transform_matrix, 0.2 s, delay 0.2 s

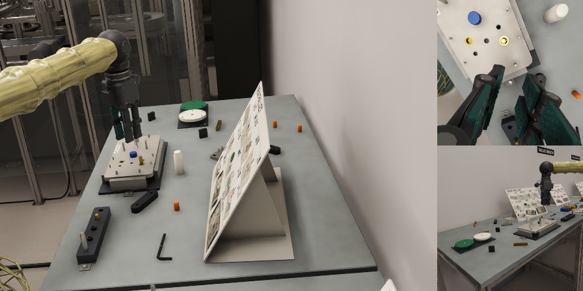R 589 -451 167, 1 1 -100, 35 -94 0, 26. Base. Camera 228 -1653 672, 42 80 -42, 86 -50 -8
matrix: 0.938 0.346 0.014 0.589 0.346 -0.938 0.008 -0.451 0.015 -0.002 -1.000 0.167; gripper: 0.026
base: 0.000 0.000 0.000

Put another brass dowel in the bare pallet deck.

matrix: 0.938 0.346 0.007 0.515 0.346 -0.938 0.003 -0.521 0.007 0.000 -1.000 0.138
